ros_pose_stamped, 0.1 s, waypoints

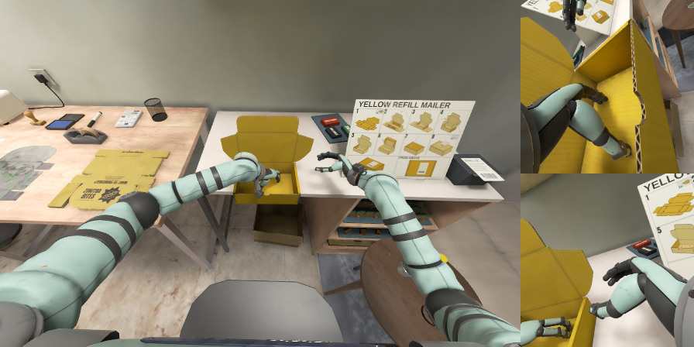R 532 -199 123, 30 86 -41, 95 -32 0, 45, tips 12 10 104, 18 68 105, 4 68 105. L 508 -22 12, 7 3 -100, -62 79 -2, 81, tips 11 8 102, 17 -85 105, 3 -91 104. Base. Head 1 47. Camera 100 0 574, 64 2 -77, 2 -100 0
right_pose: {position: {x: 0.5323, y: -0.1994, z: 0.1230}, orientation: {x: -0.683, y: -0.490, z: -0.442, w: 0.314}}
right_gripper: {position: 0.0449}
right_thumb: {thumb_x: 0.0120, thumb_y: 0.0104, thumb_z: 0.1043}
right_index: {index_x: 0.0180, index_y: 0.0680, index_z: 0.1052}
right_middle: {middle_x: 0.0037, middle_y: 0.0679, middle_z: 0.1049}
left_pose: {position: {x: 0.5083, y: -0.0221, z: 0.0123}, orientation: {x: -0.326, y: 0.945, z: 0.005, w: 0.037}}
left_gripper: {position: 0.0806}
left_thumb: {thumb_x: 0.0112, thumb_y: 0.0082, thumb_z: 0.1021}
left_index: {index_x: 0.0174, index_y: -0.0854, index_z: 0.1045}
left_middle: {middle_x: 0.0033, middle_y: -0.0913, middle_z: 0.1044}
base: {forward: 0.0000, left: 0.0000, turn_left: 0.000}
head: {pan: 0.024, tilt: 0.813}

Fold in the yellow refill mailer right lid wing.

right_pose: {position: {x: 0.5753, y: -0.2001, z: 0.1156}, orientation: {x: -0.684, y: -0.492, z: -0.441, w: 0.310}}
right_thumb: {thumb_x: 0.0122, thumb_y: 0.0102, thumb_z: 0.1043}
right_index: {index_x: 0.0179, index_y: 0.0679, index_z: 0.1052}
right_middle: {middle_x: 0.0038, middle_y: 0.0672, middle_z: 0.1049}
left_pose: {position: {x: 0.5088, y: -0.0180, z: 0.0018}, orientation: {x: -0.330, y: 0.943, z: 0.014, w: 0.031}}
left_gripper: {position: 0.0681}
left_thumb: {thumb_x: 0.0094, thumb_y: 0.0054, thumb_z: 0.1027}
left_index: {index_x: 0.0174, index_y: -0.0814, index_z: 0.1055}
left_middle: {middle_x: 0.0044, middle_y: -0.0801, middle_z: 0.1074}
base: {forward: -0.0008, left: 0.0000, turn_left: 0.000}
